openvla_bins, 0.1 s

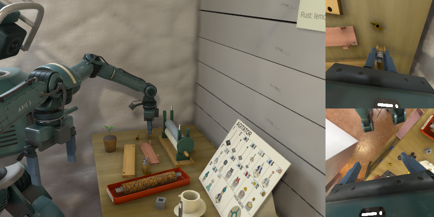R -261 144 784, -1 94 33, 42 -30 86, 110. L -65 109 1595, -1 94 34, 2 -34 94, 22. Base. Camera 675, 1 -94 -33

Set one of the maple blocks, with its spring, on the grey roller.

128 128 128 128 128 128 255 131 115 120 127 123 126 0 128 128 128
